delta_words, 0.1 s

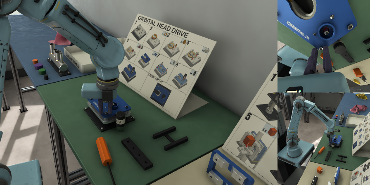R -73 468 656, 1 100 0, 100 -1 6, 16. Base. Camera 542, 3 52 85, 100 -5 0

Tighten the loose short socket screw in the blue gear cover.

R up 2 away 3 ccw 26 B500500500
